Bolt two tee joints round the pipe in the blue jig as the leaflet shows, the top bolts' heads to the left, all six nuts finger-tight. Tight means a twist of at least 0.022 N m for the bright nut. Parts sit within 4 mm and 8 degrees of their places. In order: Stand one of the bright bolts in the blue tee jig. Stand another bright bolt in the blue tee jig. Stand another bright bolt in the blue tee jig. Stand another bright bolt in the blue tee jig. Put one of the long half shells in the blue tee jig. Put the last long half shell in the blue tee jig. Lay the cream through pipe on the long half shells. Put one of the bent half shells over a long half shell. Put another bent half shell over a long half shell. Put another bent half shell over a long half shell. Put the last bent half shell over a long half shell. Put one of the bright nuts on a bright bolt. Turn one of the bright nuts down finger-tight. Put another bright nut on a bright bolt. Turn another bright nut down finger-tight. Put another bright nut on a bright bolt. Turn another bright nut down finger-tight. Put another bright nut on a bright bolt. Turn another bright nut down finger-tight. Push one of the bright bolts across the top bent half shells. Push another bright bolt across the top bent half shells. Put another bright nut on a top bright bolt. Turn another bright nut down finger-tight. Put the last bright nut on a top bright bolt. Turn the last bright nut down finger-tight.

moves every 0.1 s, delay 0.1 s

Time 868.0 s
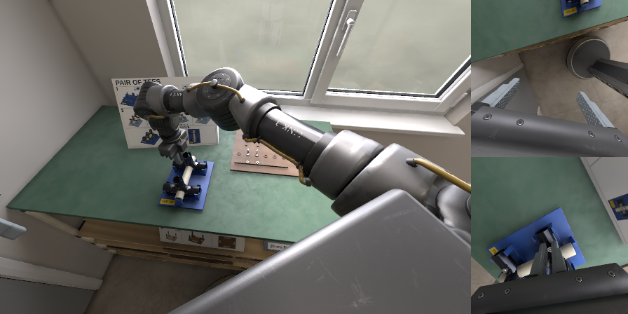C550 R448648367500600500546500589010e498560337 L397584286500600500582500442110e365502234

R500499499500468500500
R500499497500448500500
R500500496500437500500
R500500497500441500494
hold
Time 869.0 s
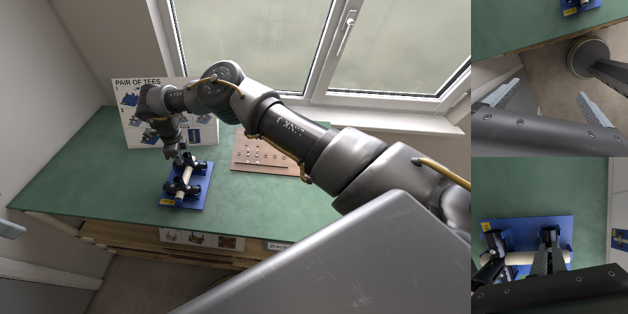C550 R448649366500600500494500600010e499557337 L397584286500600500582500442110e365502234

hold
R500500500500501500500
R500499499500468500500
R499499498500447500500
R500500497500438500500
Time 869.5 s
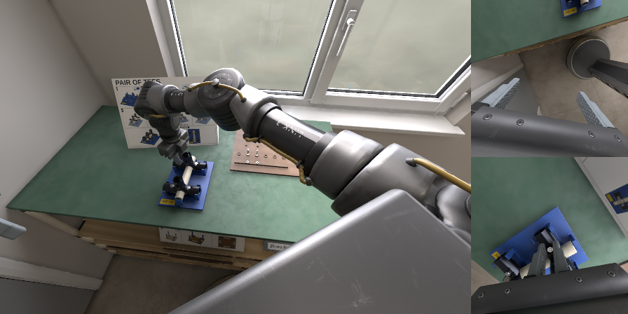C550 R448648366500600500538500592014e499559337 L397584286500600500582500442110e365502234

R500500497500441500495
R501500498500468500500
R500500500500500500500
R500501501500532500500
R500501502500552500497
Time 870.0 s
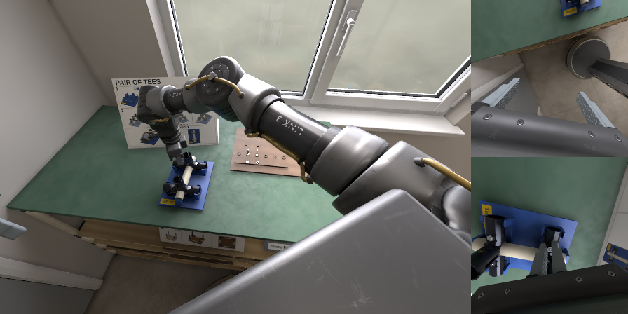C550 R448648365500600500469500595010e499554338 L397584286500600500582500442110e365502234

R501500503500562500500
R501500503500559500506
R501500501500533500500
R500500499500501500500
R500499498500468500500
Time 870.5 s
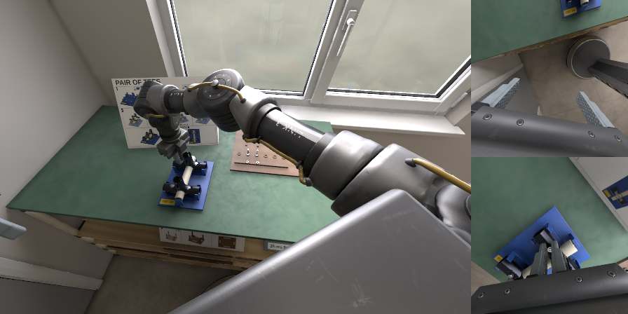C550 R448648367500600500554500584015e498560337 L397584286500600500582500442110e365502234

R499499498500447500500
R500500498500437500500
R501500497500441500494
R501500498500468500500
R501500500500500500500
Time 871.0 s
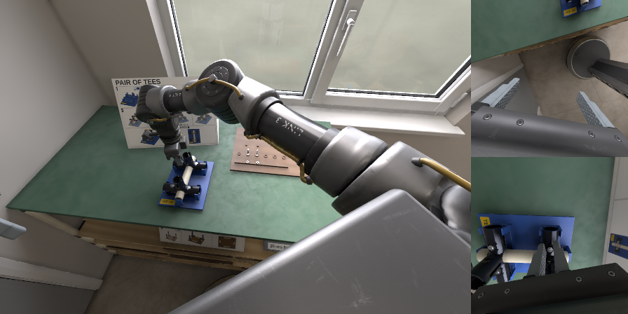C550 R448649366500600500477500597014e499555337 L397584286500600500582500442110e365502234

R500500501500532500500
R500500502500552500500
R500500503500562500500
R501500503500559500505
R501500501500532500500
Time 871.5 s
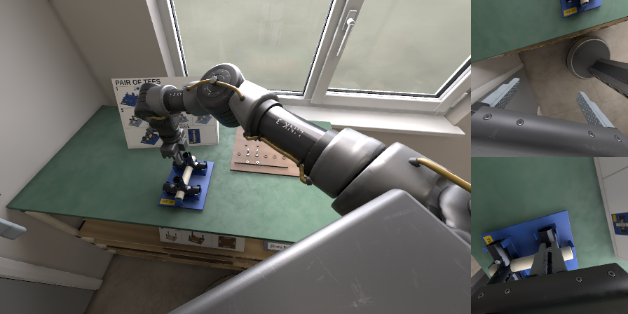C550 R448648366500600500517500599010e498558337 L397584286500600500582500442110e365502234

R500500500500500500500
R499499498500468500500
R499499497500448500500
R500500497500438500500
R501500498500442500494
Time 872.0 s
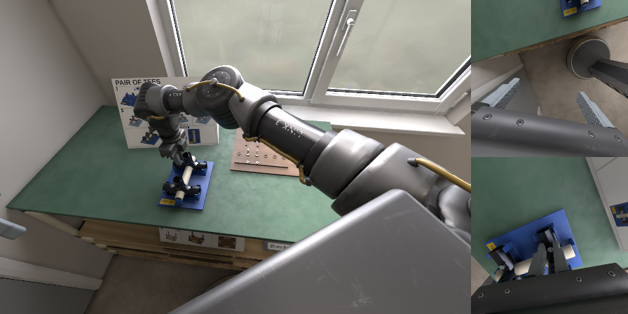C550 R448648366500600500529500596015e498557337 L397584286500600500582500442110e365502234

hold
R501500499500495500500
R500501500499507500500
hold
R500500500
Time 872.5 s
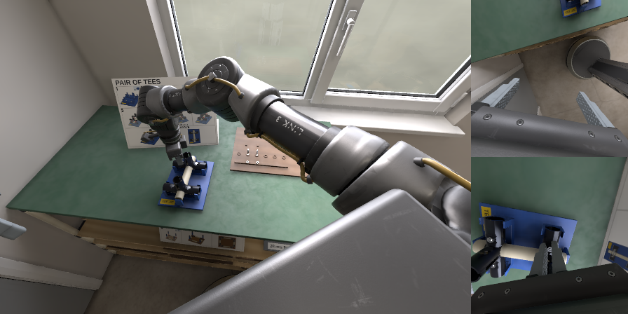C550 R448649365500600500473500596009e499554337 L397584286500600500582500442110e365502234

hold
hold
hold
hold
R500500501501525500500
R500500502501550500500
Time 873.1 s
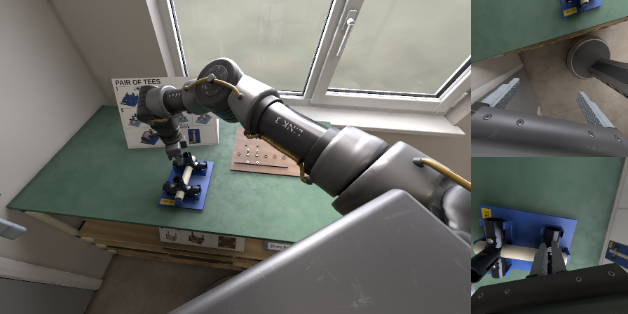C550 R448649366500600500476501597009e498555337 L397584286500600500582500442110e365502234

R501500503500564500500
R501500503500558500505
R501500501500533500500
R500500500500500500500
R500499498500468500500
